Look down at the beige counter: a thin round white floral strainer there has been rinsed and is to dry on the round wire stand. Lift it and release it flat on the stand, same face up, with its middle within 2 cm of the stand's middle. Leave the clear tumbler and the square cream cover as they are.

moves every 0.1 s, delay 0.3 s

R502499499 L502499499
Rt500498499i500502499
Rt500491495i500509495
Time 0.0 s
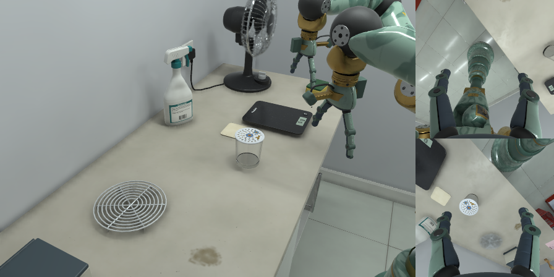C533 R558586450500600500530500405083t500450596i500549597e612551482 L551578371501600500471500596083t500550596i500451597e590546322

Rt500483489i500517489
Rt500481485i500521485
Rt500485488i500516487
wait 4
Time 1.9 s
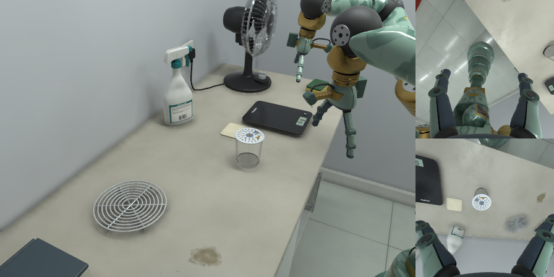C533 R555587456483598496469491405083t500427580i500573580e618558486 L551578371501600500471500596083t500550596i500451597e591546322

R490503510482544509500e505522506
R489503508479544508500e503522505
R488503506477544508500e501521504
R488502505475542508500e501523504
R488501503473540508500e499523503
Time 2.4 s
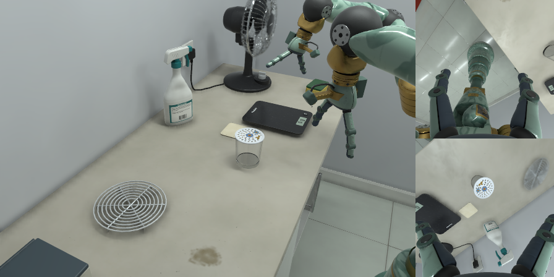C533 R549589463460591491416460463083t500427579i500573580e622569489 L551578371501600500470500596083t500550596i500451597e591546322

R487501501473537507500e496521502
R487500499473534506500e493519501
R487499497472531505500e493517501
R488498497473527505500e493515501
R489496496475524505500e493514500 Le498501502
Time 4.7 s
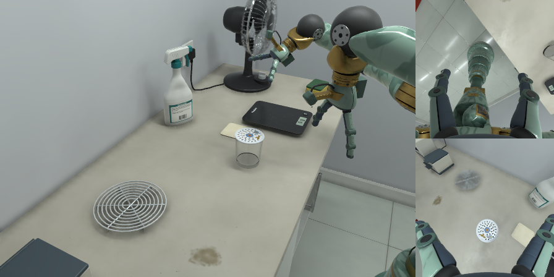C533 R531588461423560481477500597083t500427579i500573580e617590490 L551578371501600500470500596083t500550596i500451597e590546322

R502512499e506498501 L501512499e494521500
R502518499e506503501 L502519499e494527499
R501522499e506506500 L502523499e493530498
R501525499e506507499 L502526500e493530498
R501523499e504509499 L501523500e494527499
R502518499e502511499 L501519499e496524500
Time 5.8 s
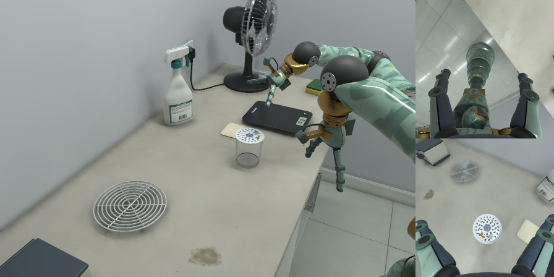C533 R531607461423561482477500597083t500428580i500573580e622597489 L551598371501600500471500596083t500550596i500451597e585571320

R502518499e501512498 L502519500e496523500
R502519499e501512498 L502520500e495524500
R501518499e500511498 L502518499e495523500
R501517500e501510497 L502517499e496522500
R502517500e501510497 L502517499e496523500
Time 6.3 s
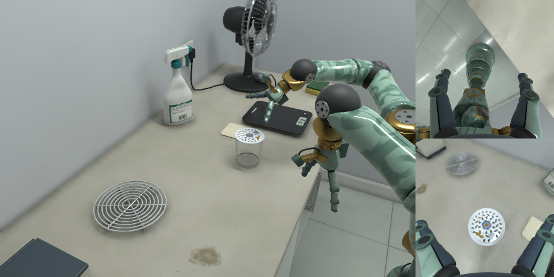C533 R531618461423561482477500597083t500428580i500573580e623604488 L551609371501600500470500596083t500550596i500451597e583584319

R502514499e501510497 L502514500e495522501
R502507499e501504497 L502508500e496517502
Re501498497 Le497509501
hold
hold
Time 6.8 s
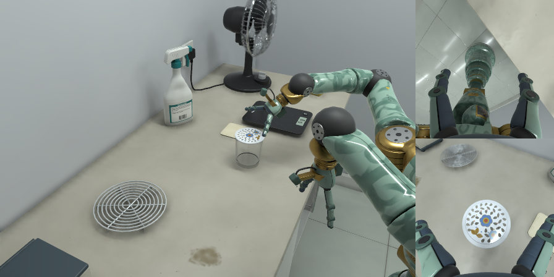C533 R531628461423561482477500597083t500428580i500573580e625608487 L551618371501600500471500596083t500550596i500451597e581595319

hold
hold
hold
hold
hold
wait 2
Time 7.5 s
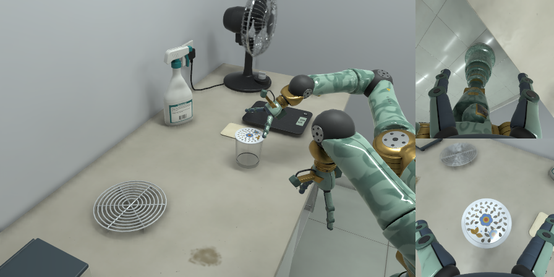C533 R531628461423560482477500597083t500428581i500573580e625608486 L551618371501600500471500596083t500550596i500451597e581596319

Rt500500499i500498503
Rt500511509i500488510
Rt500511509
Rt500510507i500489508
Rt500500499i500496503
Rt500502501i500496502
Rt500502502
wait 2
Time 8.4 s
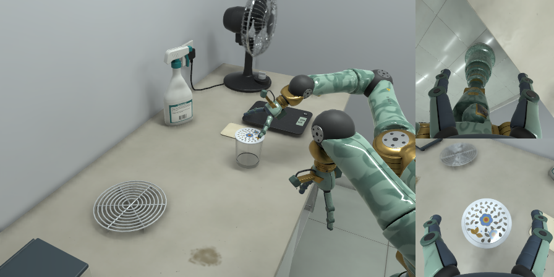C533 R531628461423560482477500597083t500439589i500560590e625608486 L551618371501600500471500596083t500550596i500451597e581596319

hold
R502506500t500503502i500499501
R502513500t500505503i500497503
R502516499i500496503
R501516499i500495503
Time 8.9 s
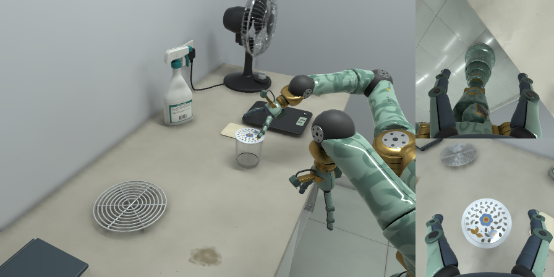C533 R531628461423560482477500597083t500442591i500558591e625608486 L551618371501600500471500596083t500550596i500451597e581596319

R501512500t500505502i500493503
R502507500t500499500i500498501
Rt500503501i500492503
R501500499t500499499i500501499
Ri500502499
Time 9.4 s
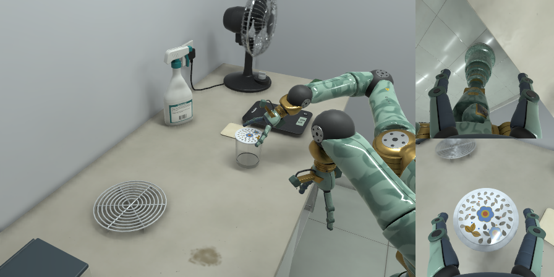C533 R531636461423561482477500597083t500448595i500552595e626608486 L551618371501600500471500596083t500550596i500451597e581596319

Rt500508502i500487501
Rt500515502i500488502
Rt500509503i500489503
Rt500507502i500490503
R502496499t500504502i500488504
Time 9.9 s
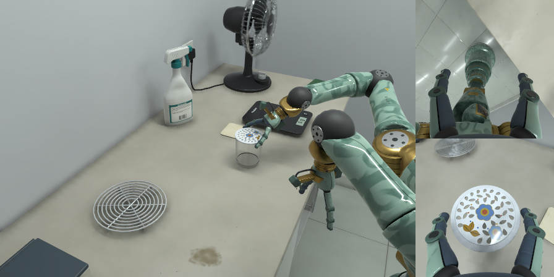C533 R531637461423561482477500597083t500452596i500545596e625608486 L551618371501600500471500596083t500550596i500451597e581596319

R502492499t500505502
R501487500t500506502i500490503
R501482500
R501484499
R502491499
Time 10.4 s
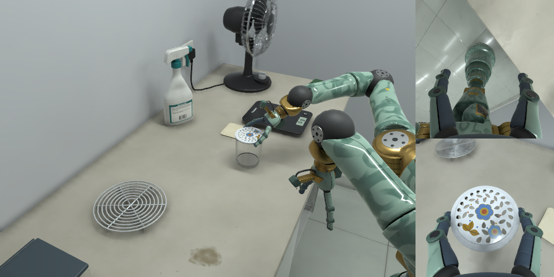C533 R531635461423561482477500597081t500453596i500544597e626607486 L551618371501600500471500596083t500550596i500451597e581596319

hold
hold
hold
R497492494500501501500
R492484488
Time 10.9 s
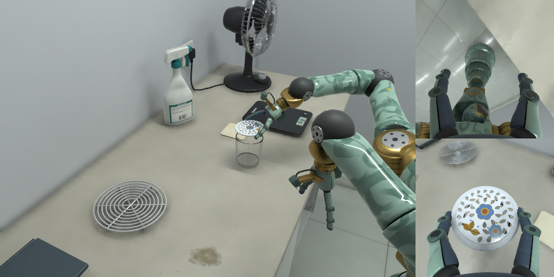C533 R531630461423561482477500597079t500454597i500544598e626607486 L551618371501600500471500596083t500550596i500451597e581596319

R487476483500501500500
R484470479
R481465474500501500500
R479462472e440519498
R479468475500501500500e429536492
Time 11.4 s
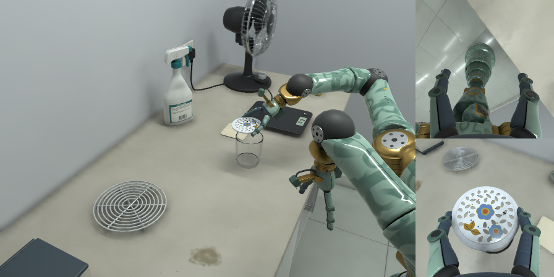C533 R527622456422560483478500598079t500454597i500544598e616607487 L551618371501600500471500596083t500550596i500451597e581596319

R482475480499502501500e423547480
R483478481499502500500e426541468
R477477475500502500500
R470476467
R465479464501501500500
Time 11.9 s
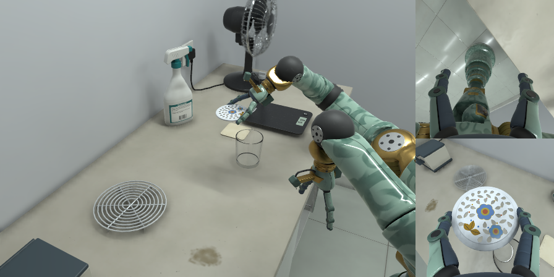C533 R515606444422560484481501598079t500454597i500544598e580624479 L551618371501600500471500596083t500550596i500451597e581596319

R463484465
R461490466500502500500
R459495467
R459503469500501501500
R459511472501502501500
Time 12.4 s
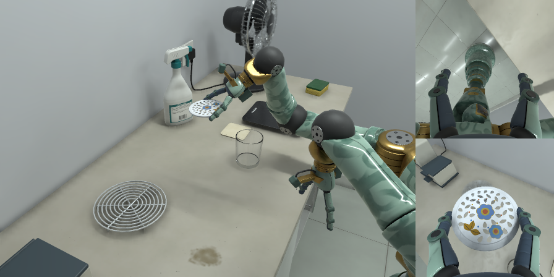C533 R496596427422561486483500599079t500454597i500544598e556620455 L551618371501600500471500596083t500550596i500451597e581596319

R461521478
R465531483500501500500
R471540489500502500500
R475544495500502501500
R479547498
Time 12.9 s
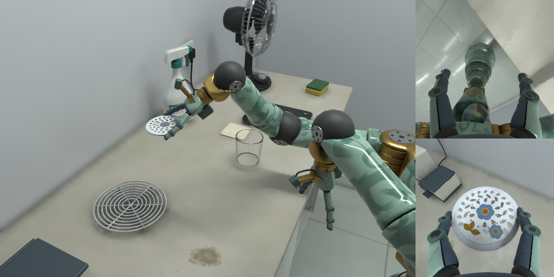C533 R473602413421561489486500599079t500454597i500544598e549619438 L551618371501600500471500596083t500550596i500451597e581596319

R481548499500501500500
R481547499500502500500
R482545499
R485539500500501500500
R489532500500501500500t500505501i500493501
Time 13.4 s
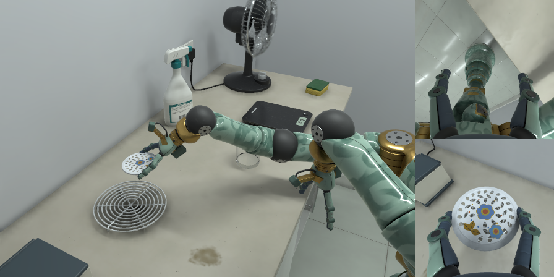C533 R459627411421560491489500599079t500454597i500544598e548629433 L551618371501600500471500596083t500550596i500451597e581596319

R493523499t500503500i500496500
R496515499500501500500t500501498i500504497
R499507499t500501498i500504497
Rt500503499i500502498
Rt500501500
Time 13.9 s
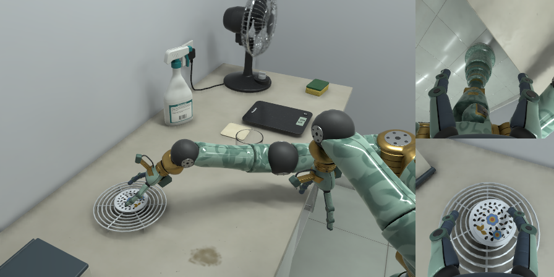C533 R452646411421560493491500600063t500461598i500535599e547631426 L551618371501600500471500596083t500550596i500451597e581596319

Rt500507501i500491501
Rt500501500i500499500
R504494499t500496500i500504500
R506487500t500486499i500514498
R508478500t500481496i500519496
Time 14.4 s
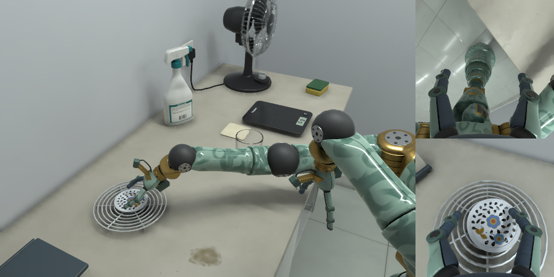C533 R451647411421561493491500600057t500466597i500534598e547630425 L551618371501600500471500596083t500550596i500451597e581596319

R509472500t500487496i500516495
R509469500t500491496
R508469500t500496498i500505498
R508474500
R507480499i500501500
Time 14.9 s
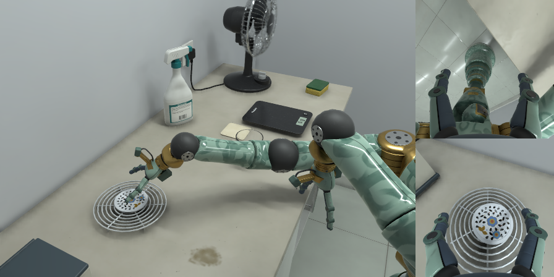C533 R453636411421561493491500600083t500446593i500554593e547627428 L551618371501600500471500596083t500550596i500451597e581596319

R505488499
R503494499
hold
hold
hold
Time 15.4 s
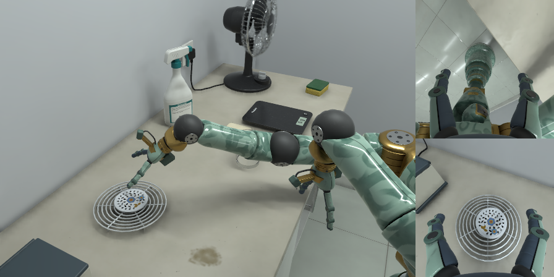C533 R455627411421561493491500600083t500443592i500556593e547624428 L551618371501600500471500596083t500550596i500451597e581596319

hold
hold
R504500500
hold
hold
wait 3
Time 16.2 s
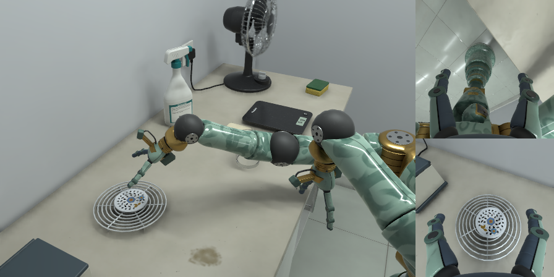C533 R455627411421561493491500600083t500443592i500556593e547624428 L551618371501600500471500596083t500550596i500451597e581596319

hold
hold
hold
hold
hold
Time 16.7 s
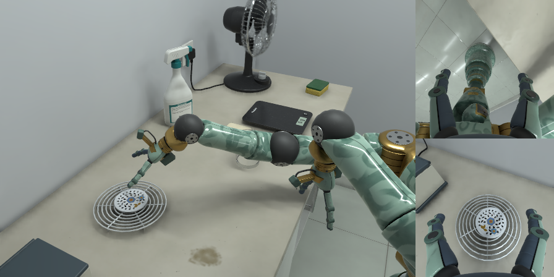C533 R455627411421561493491500600083t500443592i500556593e547624428 L551618371501600500471500596083t500550596i500451597e581596319

hold
hold
hold
hold
hold
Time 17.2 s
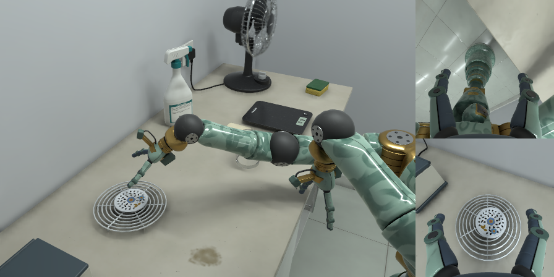C533 R455627411421561493491500600083t500443592i500556593e547624428 L551618371501600500471500596083t500550596i500451597e581596319

done
